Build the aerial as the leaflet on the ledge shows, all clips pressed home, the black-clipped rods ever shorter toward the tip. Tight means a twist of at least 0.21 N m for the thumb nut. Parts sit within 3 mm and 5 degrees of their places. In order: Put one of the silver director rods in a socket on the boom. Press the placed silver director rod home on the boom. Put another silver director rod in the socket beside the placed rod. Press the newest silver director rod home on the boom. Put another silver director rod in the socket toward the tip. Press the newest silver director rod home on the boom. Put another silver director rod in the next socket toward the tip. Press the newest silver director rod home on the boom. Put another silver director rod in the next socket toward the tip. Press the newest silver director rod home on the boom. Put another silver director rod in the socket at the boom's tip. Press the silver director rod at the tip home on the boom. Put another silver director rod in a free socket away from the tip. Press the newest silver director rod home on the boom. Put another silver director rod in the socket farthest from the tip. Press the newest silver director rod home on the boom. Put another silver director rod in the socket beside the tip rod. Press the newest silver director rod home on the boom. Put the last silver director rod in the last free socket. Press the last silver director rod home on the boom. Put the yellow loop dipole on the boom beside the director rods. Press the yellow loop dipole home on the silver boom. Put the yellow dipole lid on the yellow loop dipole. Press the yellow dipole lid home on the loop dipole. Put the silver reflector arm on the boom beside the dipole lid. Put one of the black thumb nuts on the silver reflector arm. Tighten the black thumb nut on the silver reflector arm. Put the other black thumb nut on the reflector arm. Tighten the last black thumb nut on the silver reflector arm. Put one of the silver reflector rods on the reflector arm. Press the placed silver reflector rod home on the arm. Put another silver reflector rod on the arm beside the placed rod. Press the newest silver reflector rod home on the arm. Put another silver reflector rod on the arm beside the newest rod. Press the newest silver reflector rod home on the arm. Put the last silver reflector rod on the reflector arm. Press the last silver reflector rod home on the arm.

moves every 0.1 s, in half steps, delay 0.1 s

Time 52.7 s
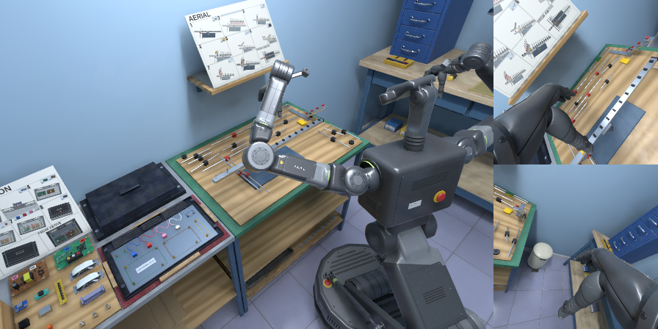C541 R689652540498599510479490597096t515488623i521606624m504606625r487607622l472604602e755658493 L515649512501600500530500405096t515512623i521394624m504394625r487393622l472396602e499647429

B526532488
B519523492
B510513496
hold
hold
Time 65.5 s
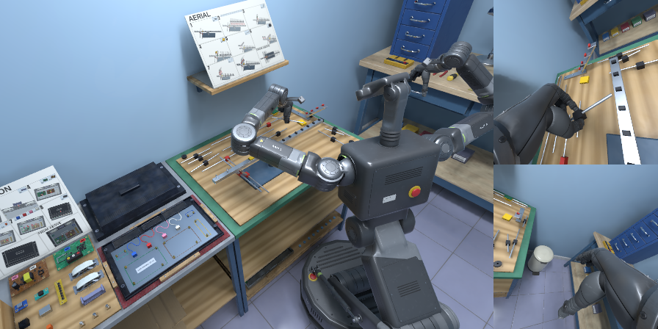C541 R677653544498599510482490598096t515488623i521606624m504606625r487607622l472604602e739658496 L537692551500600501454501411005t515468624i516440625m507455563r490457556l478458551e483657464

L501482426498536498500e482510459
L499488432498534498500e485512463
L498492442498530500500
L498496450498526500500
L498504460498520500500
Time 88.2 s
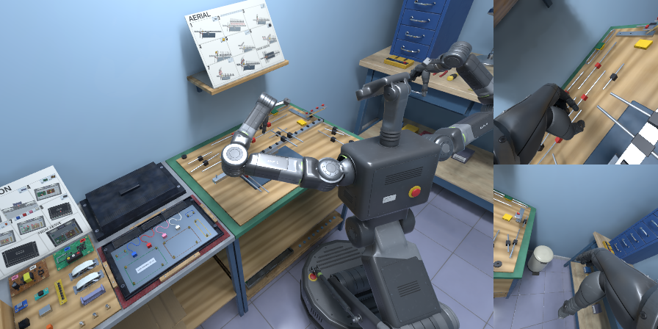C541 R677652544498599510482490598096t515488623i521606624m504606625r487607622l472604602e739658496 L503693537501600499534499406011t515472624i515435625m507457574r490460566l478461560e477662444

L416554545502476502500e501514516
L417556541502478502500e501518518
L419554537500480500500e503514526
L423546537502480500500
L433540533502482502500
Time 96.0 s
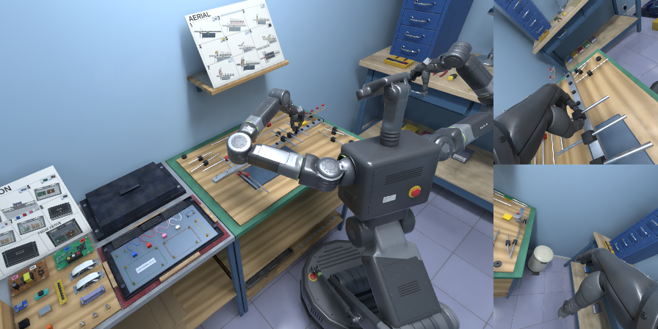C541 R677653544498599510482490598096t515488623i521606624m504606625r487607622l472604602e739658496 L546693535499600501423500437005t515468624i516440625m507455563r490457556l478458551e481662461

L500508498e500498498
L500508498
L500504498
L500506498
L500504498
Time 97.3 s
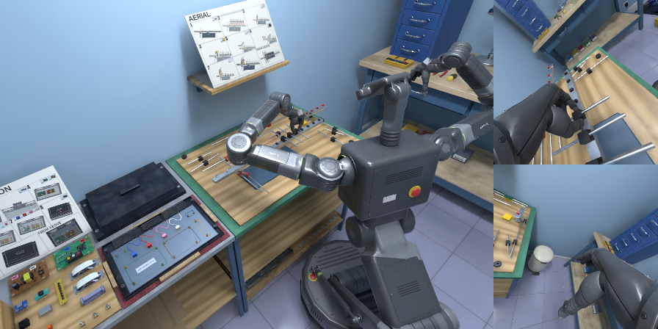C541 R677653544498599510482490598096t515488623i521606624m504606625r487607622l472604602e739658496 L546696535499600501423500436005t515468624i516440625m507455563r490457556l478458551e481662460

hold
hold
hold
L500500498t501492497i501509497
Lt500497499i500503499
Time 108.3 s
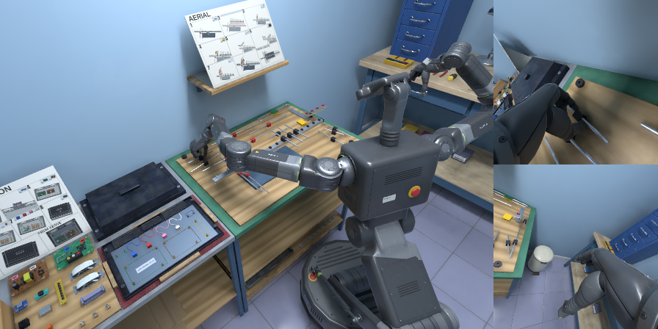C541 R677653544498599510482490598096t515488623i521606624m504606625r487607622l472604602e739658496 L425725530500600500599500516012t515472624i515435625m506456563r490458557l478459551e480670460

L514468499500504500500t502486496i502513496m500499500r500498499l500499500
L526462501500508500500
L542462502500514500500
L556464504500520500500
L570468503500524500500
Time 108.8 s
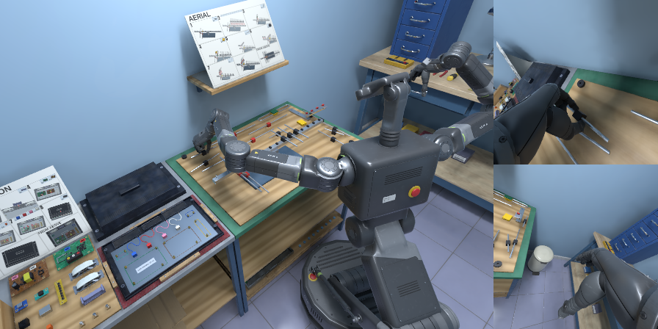C541 R677653544498599510482490598096t515488623i521606624m504606625r487607622l472604602e739658496 L432717531500600500600500508012t515472624i515435625m506455563r490457556l478458551e479668457

L580470505500526500500t501487497
L592470507500530500500e495486470
L598468504500534500500
L604464504498536498500
L602460502498536498500
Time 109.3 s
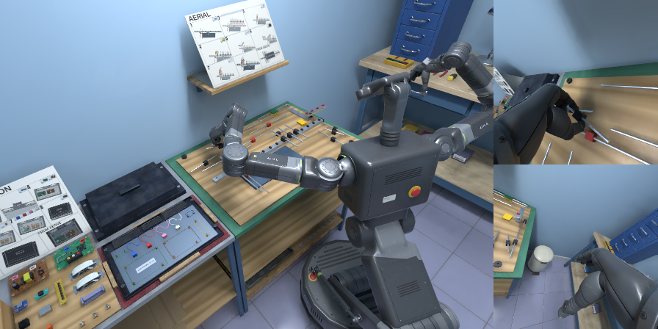C541 R677653544498599510482490598096t515488623i521606624m504606625r487607622l472604602e739658496 L455709532499600500598501481012t515472624i515436625m506455563r490457556l478458551e478665448

L600456504500538498500
L600454502500538498500
L598452502500536498500e502480504
L600450504500536500500e504476510
L598454506498536500500e509476518
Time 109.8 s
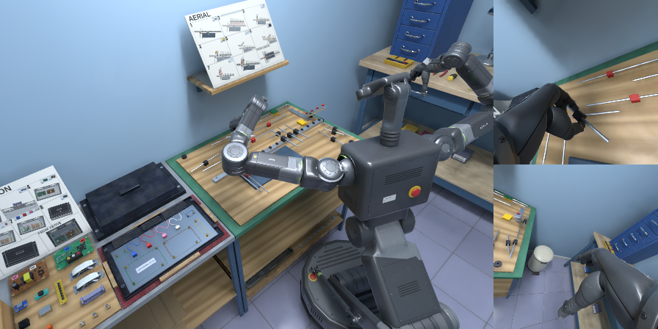C541 R677653544498599510482490598096t515488623i521606624m504606625r487607622l472604602e739658496 L481698534500600500586500450012t515472624i515436625m506455563r490457556l478458551e478662446

L600456510498536498500e509478526
L601458514500534498500e511478532
L601460516500534498500e513474534
L603466516500536500500e518472539
L603474514500536500500e520478543
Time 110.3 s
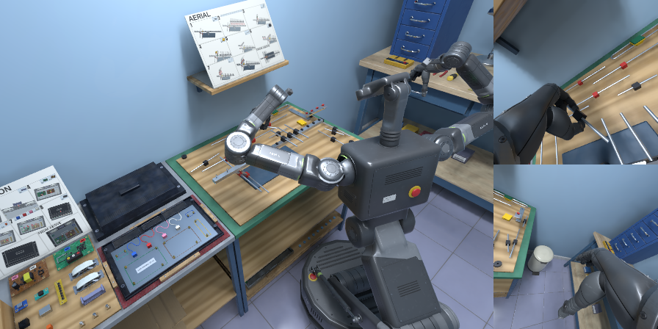C541 R677653544498599510482490598096t515488623i521606624m504606625r487607622l472604602e739658496 L508687538500600499566500425012t515472624i515436625m506455563r490457556l478458551e480656454

L607480512500536498500e524478547
L609488512500534498500e524480547
L604496508500534498500e526480545
L600506504500532500500
L586510503500530500500
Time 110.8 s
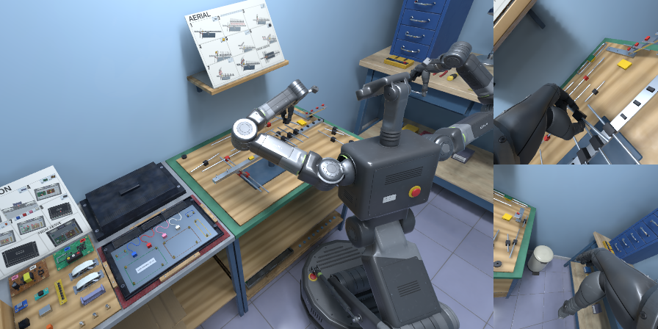C541 R677653544498599510482490598096t515488623i521606624m504606625r487607622l472604602e739658496 L536684541500600499539499408012t515472624i515436625m506455563r490457556l478458551e486650466

L574516501500526498500
L560518500500520498500t500486496
L544522498500514498500
L528520497502510498500
L514516497
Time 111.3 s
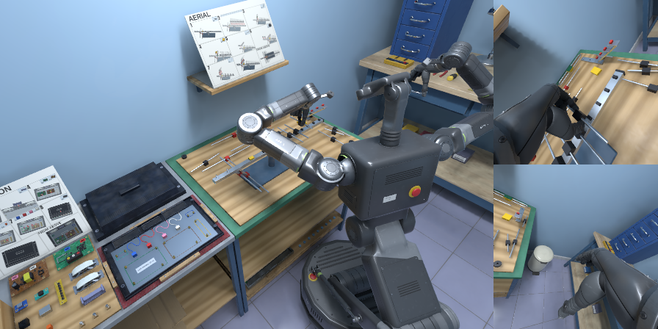C541 R678653544498599510482490598096t515488623i521606624m504606625r487607622l472604602e739658496 L553689542500600499521499402012t514472624i515435625m506455563r490457556l478458551e491650475

L504510498500502500500
L500504498
L500502498
hold
L498498496
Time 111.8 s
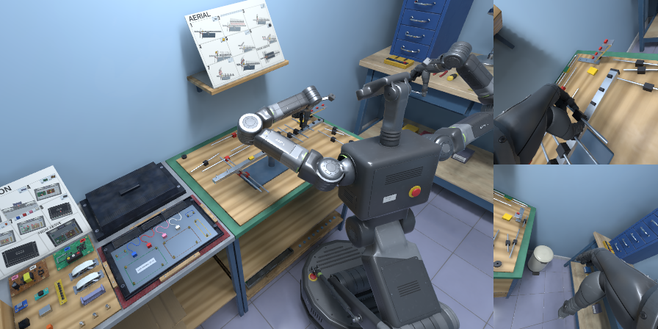C541 R677653544498599510482490598096t515488623i521606624m504606625r487607622l472604602e739658496 L554692542500600499519499402012t514472624i515435625m506455563r490457556l478458551e492651476

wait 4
L498498498
hold
hold
hold
L496502498502498498500
L496506498502498496500
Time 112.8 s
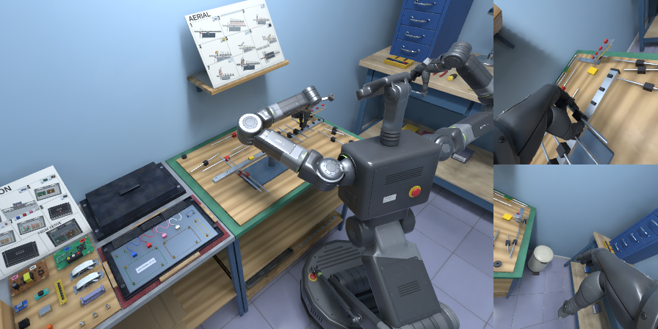C541 R677653544498599510482490598096t515488623i521606624m504606625r487607622l472604602e739658496 L554691542500600499519499402012t514472624i515435625m506455563r490457556l478458551e491651476

L498510498
L498510498
L498508498
L498506498
L500504496
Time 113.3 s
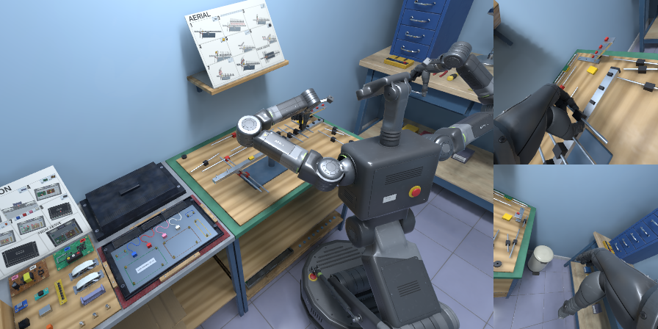C541 R677653544498599510482490598096t515488623i521606624m504606625r487607622l472604602e739658496 L554694542502600500520499402012t514472624i515435625m506455563r490457556l478458551e491653475

L500506496
L498506498t502487497
L498504498
L498500498e498494496
hold
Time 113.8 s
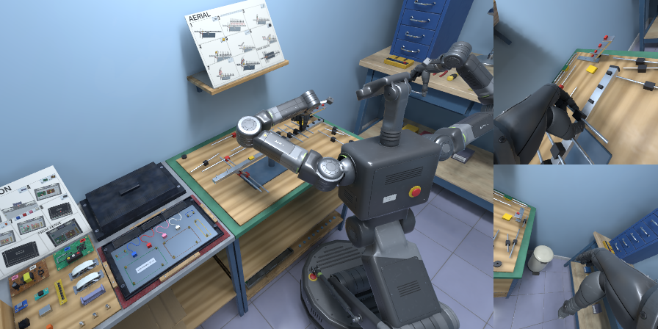C541 R677653544498599510482490598096t515488623i521606624m504606625r487607622l472604602e739658496 L554696542502600500520500402012t515472624i515436625m506455563r490457556l478458551e490654476

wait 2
L498500498t501490498i501509498
Lt500496499i500503499
Lt500501500i500499500
L498496498t500501500i500499500
L498488498t500502500i500498500
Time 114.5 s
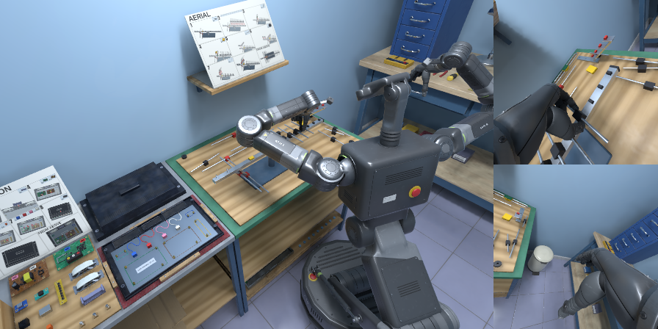C541 R678653544498599510482490598096t515488623i521606624m504606625r487607622l472604602e739658496 L554696542502600500520499402014t515473624i515435625m506455563r490457556l478458551e490653475

L498478498t500502500i500498500
L498474500t500505500i500494500m500501502r500501501l500501501
L498478504t500502500i500498500m500501505r500501502
L496486510502500502500m500502507r500503504l501502503
L495494518t500499500i500501500m500501507r500501505l501502506
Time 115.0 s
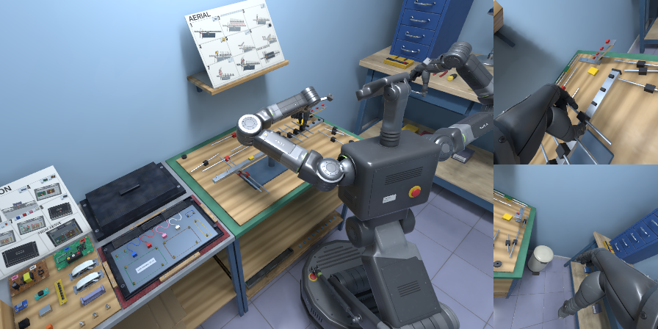C541 R677653544498599510482490598096t515488623i521606624m504606625r487607622l472604602e739658496 L554691543502600500520499402020t515478624i515429625m506456565r490457557l478459552e491652475

L495500522m500500502r500501503
L495502518m500500502r500500502
L496502510m500500502r500500502l500500502
L498504502500500502500r500500502
L500510498m500500502r500500502l501500502
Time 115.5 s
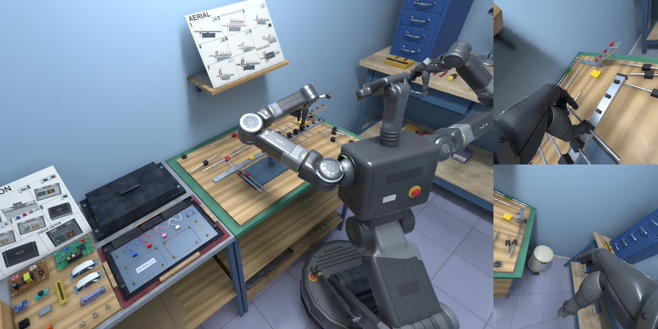C541 R677653544498599510482490598096t515488623i521606624m504606625r487607622l472604602e739658496 L553692548501600500520500402018t515477624i515430625m507457572r490459563l478461558e492652478

L498514498r500500502
L498522500t501499500r500500502
L496530500m500499501
L494534500r500501501
L490540498
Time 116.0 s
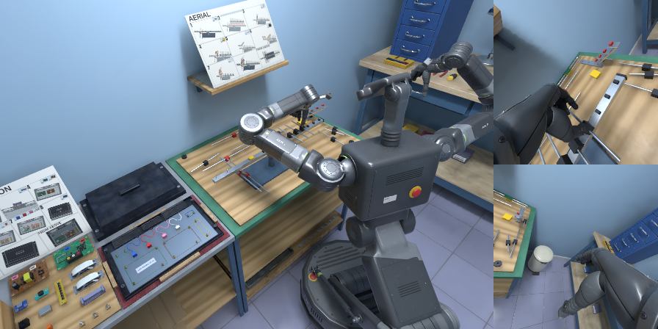C541 R678653544498599510482490598096t515488623i521606624m504606625r487607622l472604602e739658496 L553692548500600501520501402019t514477624i515430625m507457574r490459565l479461560e492653478

L496540500
L502540502t501499501
L500538508500498502500
L494538510
L492538508t505498502
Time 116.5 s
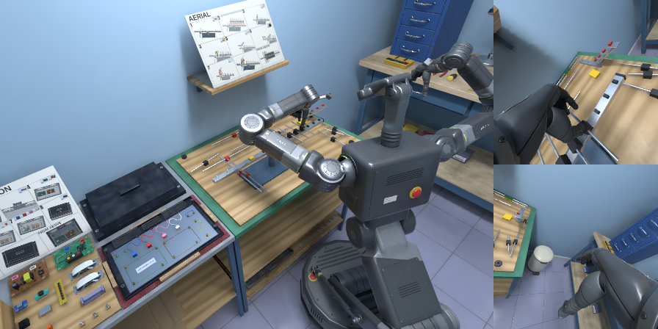C541 R678653543498599510482490598096t515488623i521606624m504606625r487607622l472604602e739658496 L553692548501600500520500402019t512477623i515430625m507456574r490460566l479461560e493653479

hold
L494540502t506494501
hold
L494538500t507493500
L496528494t507492500e494500492
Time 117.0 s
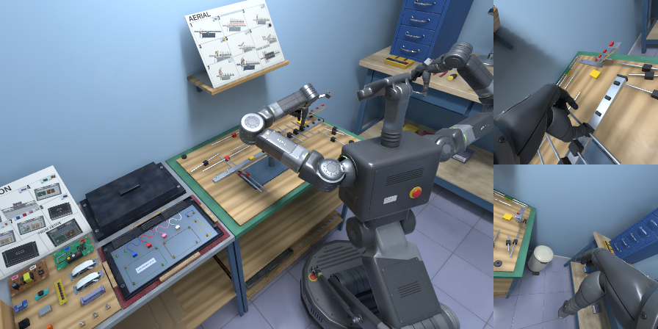C541 R678653543498599510482490598096t515488623i521606624m504606625r487607622l472604602e739658496 L553692549501600499520499402022t512480625i515430625m507456574r490460566l479461560e493653479

L496514488t507491500
L498496490t507492500
L498478498t503495500
L492466512504494500500t500499499i500502500
L481466527504488500500t497502499
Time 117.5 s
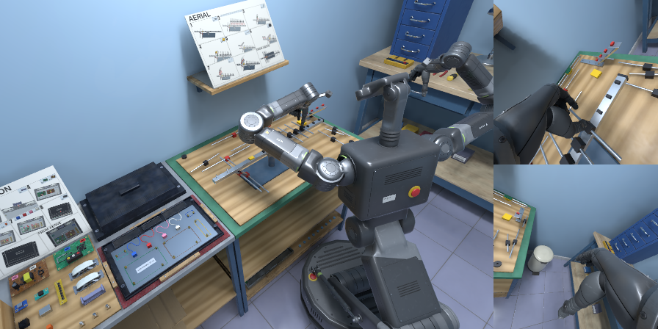C541 R677653545498599510482490598096t515488623i521606624m504606625r487607622l472604602e739658496 L552689548500600499521499402013t519472625i515430625m507456574r490460566l479461560e493651478

L470486547502482500500t497503500
L460506566500476500500
L451520576500474500500e521504529
L447526572502474500500
L446546556502474500500
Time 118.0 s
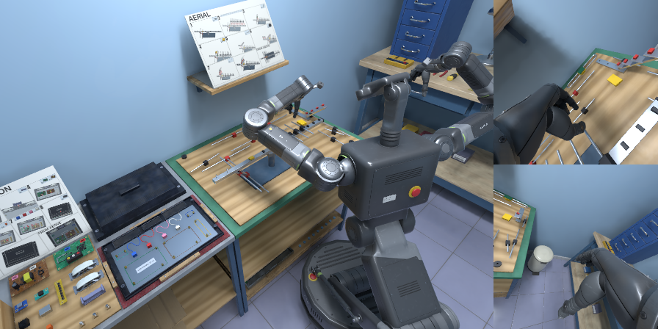C541 R677653545498599510482490598096t515488623i521606624m504606625r487607622l472604602e739658496 L541690565500600500541500409016t515475625i515432625m507456574r490460566l479461560e498651484

L449568538502474500500
L455574528502478500500
L463572521500482502500
L471564517500484502500
L478556513502488500500e504524512
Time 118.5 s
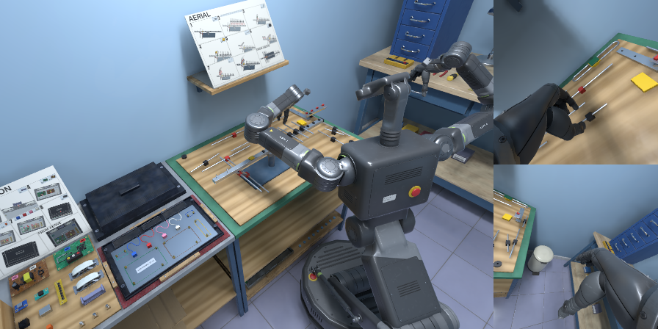C541 R677653544498599510482490598096t515488623i521606624m504606625r487607622l472604602e739658496 L531707573500600500556500417016t515475625i515432625m507456574r490460566l479461560e498658487

L484544509502492500500e502516506
L488536506500494500500e504514508
L492526502500496500500
L496518500
hold
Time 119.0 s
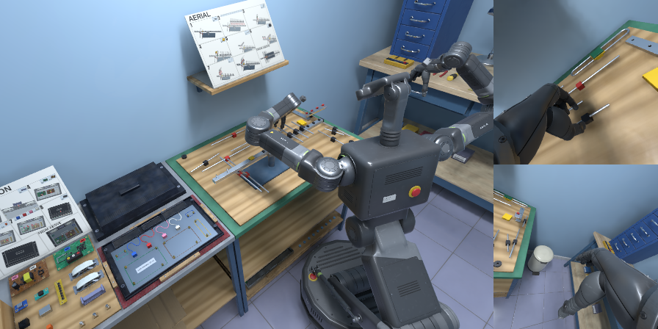C541 R677653544498599510482490598096t515488623i521606624m504606625r487607622l472604602e739658496 L528717575500600500562500421016t515475625i515432625m507456574r490460566l479461560e499663489

hold
hold
L500510498
L500522498
L500528498
L500524498
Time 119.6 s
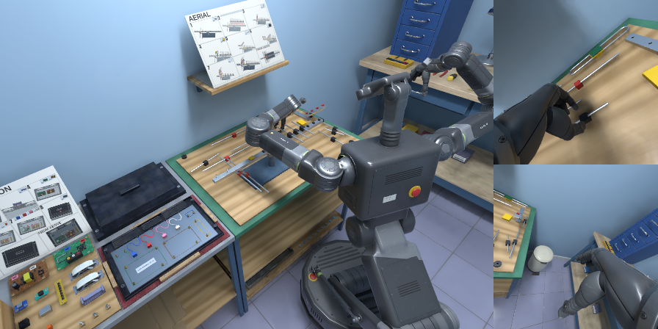C541 R677653544498599510482490598096t515488623i521606624m504606625r487607622l472604602e739658496 L528721575500600500562500421016t515475625i515432625m507456574r490460566l479461560e499665490

L500522496
L498520496t500496500i500503500
L498516498t500494500i500505500
L498510498t500494500i500505500
L500506498t499495500i500505500
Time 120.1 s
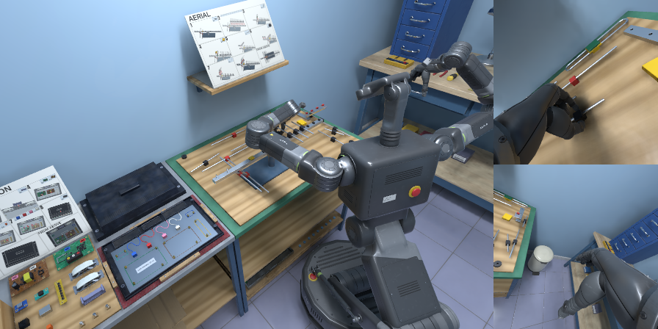C541 R677653544498599510482490598096t515488623i521606624m504606625r487607622l472604602e739658496 L528726575500600500562500421011t515471625i515434626m507456574r490460566l479461560e499668490

L498502498t500495500i501505500
Lt500499499i500502499
Lt501494498i501506498m500500499r500500499l500500499
Lt501489496i501510496m500500497r500500497l500500497
Lt501486496i502512496
